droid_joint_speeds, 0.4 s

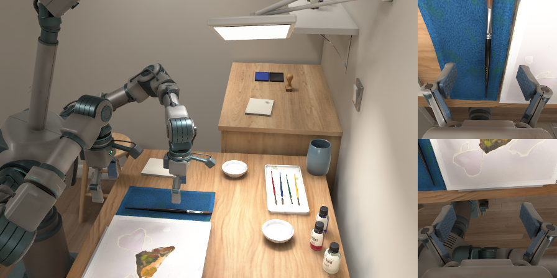R joints 140 53 -74 115 -53 116 -106, 391 -230 238, 0 0 -100, 0 -100 0, 96. L joints 139 10 -109 85 124 -82 68, 528 -21 87, -6 0 -100, 2 -100 0, 90. Torso joints 118. Base. Camera 780 -1048 867, -13 86 -49, 99 15 -1

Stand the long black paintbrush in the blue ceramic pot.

[0.00, 0.00, 0.00, 0.00, 0.00, 0.00, 0.00, 0.00, -0.11, -0.01, -0.05, 0.09, -0.13, 0.14, 0.08, 0.55, 0.000, 0.000, 0.000, 0.000]
